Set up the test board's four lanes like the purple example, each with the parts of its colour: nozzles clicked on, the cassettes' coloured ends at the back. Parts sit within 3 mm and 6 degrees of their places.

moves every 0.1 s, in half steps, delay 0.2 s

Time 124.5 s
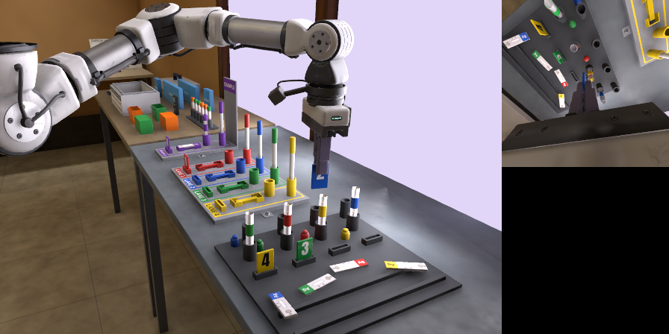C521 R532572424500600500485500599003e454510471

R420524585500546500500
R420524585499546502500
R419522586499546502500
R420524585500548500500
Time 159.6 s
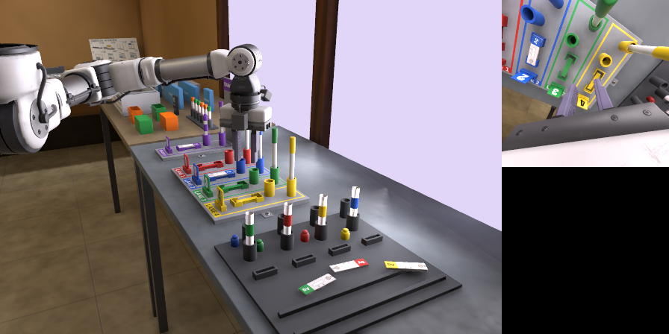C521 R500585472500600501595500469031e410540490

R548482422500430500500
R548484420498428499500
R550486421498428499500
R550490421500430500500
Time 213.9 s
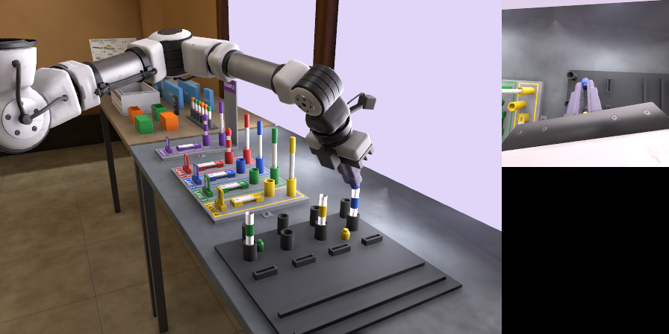C521 R553582433541584536566500424009e460522471

R505500504490500509500
R507500505486500514500
R507500505484500519500
R506500502480500522500
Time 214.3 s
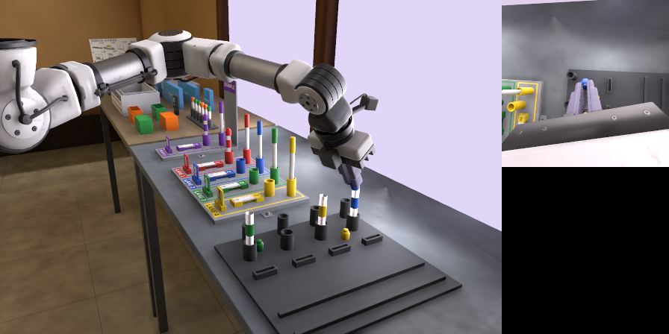C521 R554582433538586533566499425009e460523471

R504500501477500525500
R503502503477500525500
R505502504477500525500
R503502503480500522500
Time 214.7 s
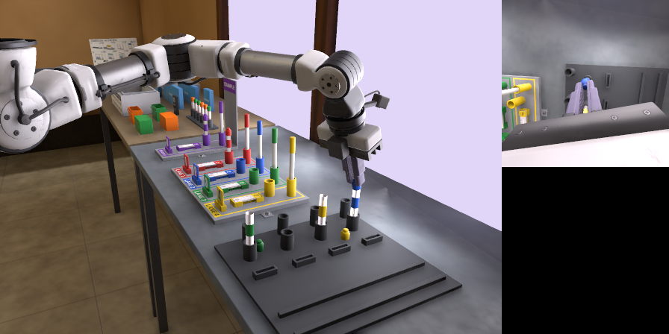C521 R555582434524595520566499425009e463525470

R503502503481500521500
R502504501484500519500
R501504503487500516500
R500504500
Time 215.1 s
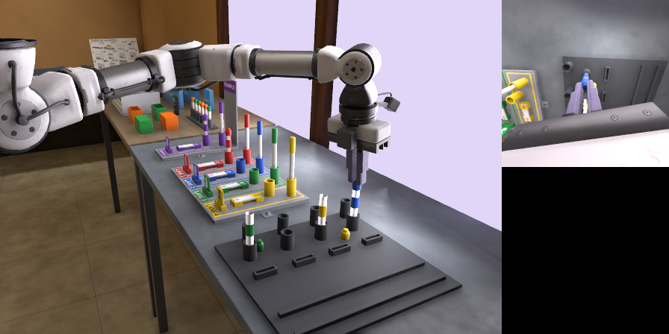C521 R555583435508600506566499425009e467528467

R498504499
hold
hold
hold
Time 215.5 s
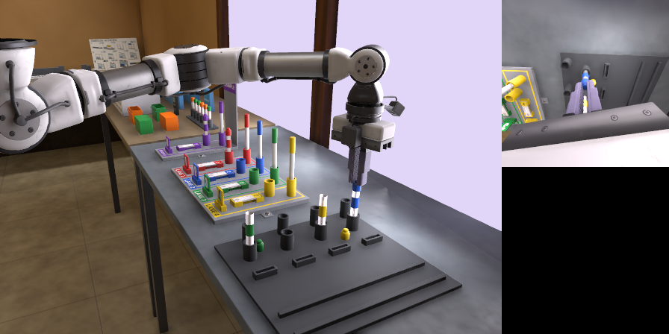C521 R555583435500600500566500425009e469530465

hold
R498504499501500498500
R497506497
R497512497
R500518500
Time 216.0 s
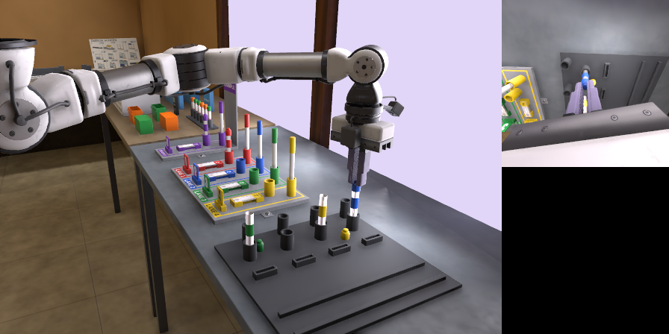C521 R555583435501600500566499425009e469530465

R499524502
R499530502
R499534502
R499536502
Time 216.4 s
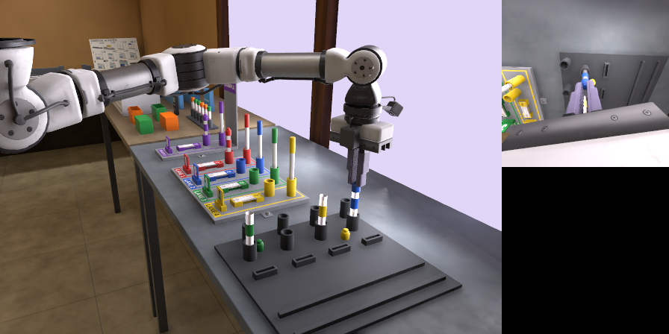C521 R555584434502600500566499425009e469530465

R499534502501500503500
hold
hold
R499526502
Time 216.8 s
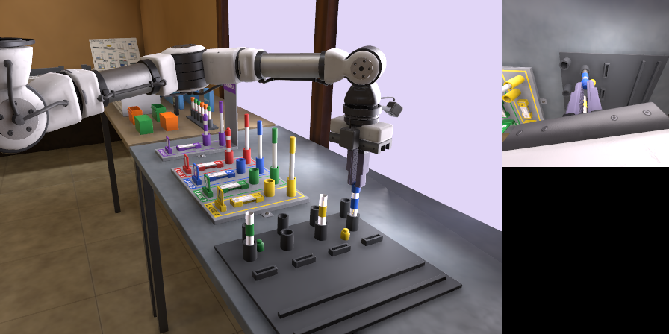C521 R555584434502600501566499425008e469530465

R499516502
R501506503
R499496502
R500490500
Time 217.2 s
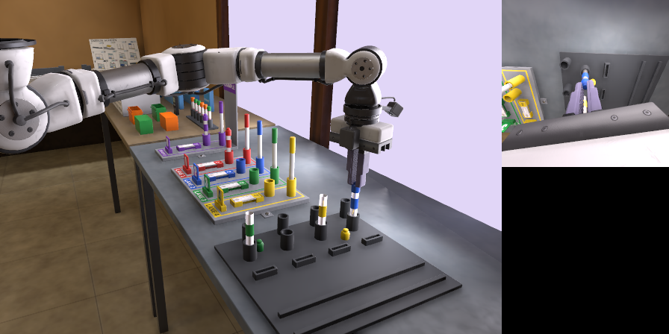C521 R555584434502600501566500425008e469530465

R500488500
R500490500
hold
hold
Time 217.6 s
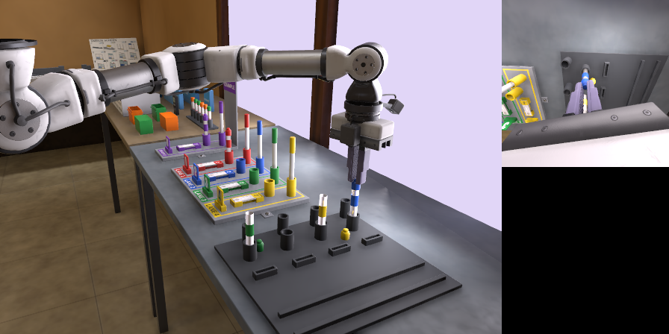C521 R555582434501600501566500425009e469529465

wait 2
R500488500
R500470500
R500438500
R499412504
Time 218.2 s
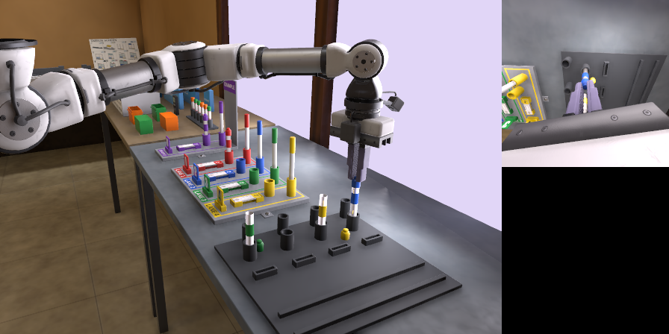C521 R555580434501600501566500425009e469528465

R490390513
R482382525
R465392544
R452410563
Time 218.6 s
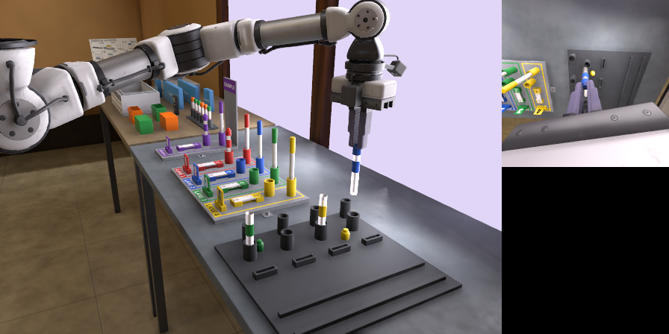C521 R554561436501600501566500425009e468520464

R436434582
R426456596
R418478605
R417490607498500499500
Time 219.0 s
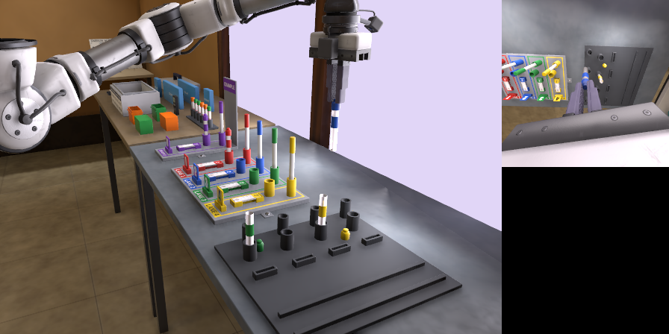C521 R543544450502600501566500425009e459510469

R417496607
R417496607e410490533
R417498607e415486525
R417498607e423494521
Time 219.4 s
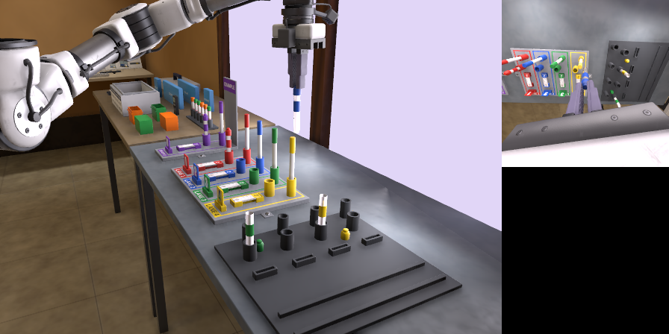C521 R525541473502600500566498425009e440510479

R418506605
R421518602
R429540593
R439562579
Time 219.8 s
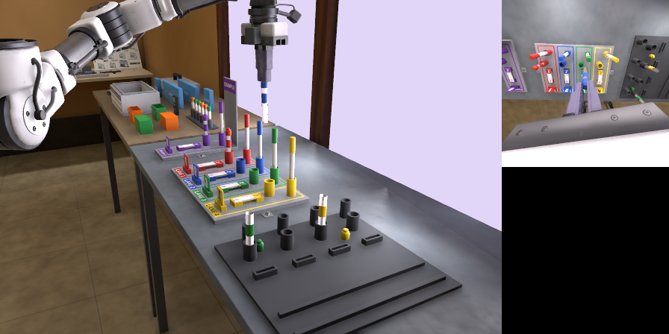C521 R508542495502600500566498425009e423510484

R453584559499500502500
R469596541
R482590523500500500500
R491574512
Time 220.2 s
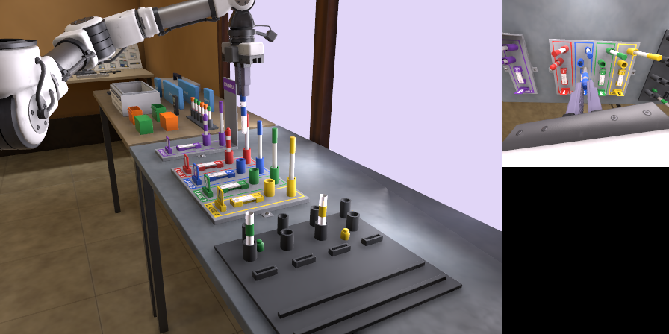C521 R497556510501600499566498425009e411517488

R497550503
R500530500
R500514500
R500506500
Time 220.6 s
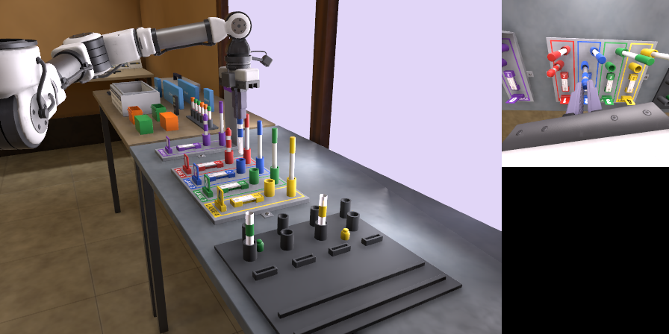C521 R495570513502600499566499425009e407525489

hold
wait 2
R500504500
R497508501
R497516501
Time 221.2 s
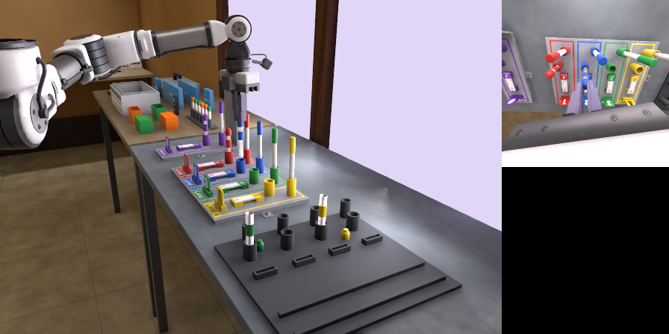C521 R495571513502600500566499425009e407526489

R497524501
R500532500
R500538500
R500536500
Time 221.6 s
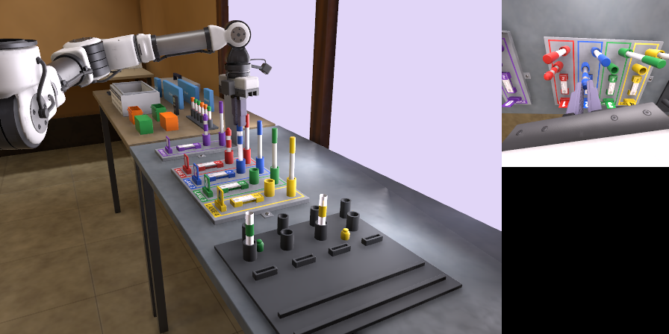C521 R494575513502600500566499425009e406528490

R500530500
R500520500
R501512498
hold
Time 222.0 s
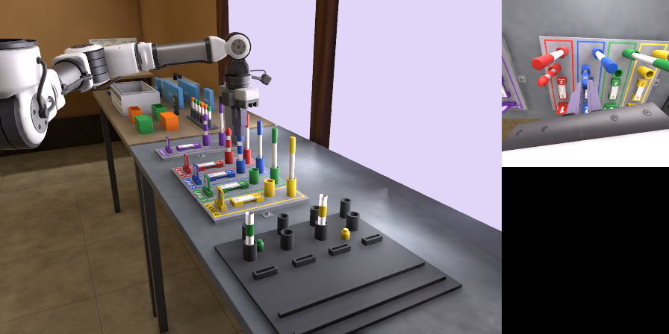C521 R494582513502600500566499425009e406531490

R500502500
hold
hold
R500500500500500500514
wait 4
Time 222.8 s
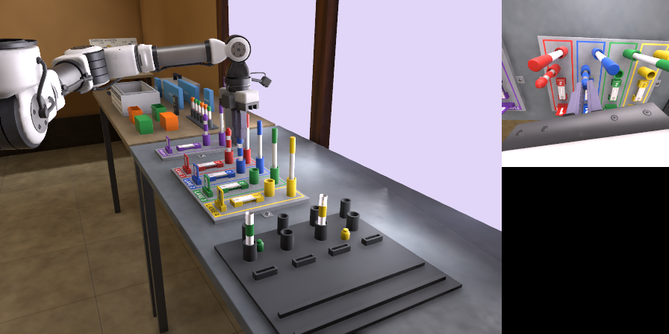C521 R494583513502600499566499425009e406532490

hold
hold
hold
hold
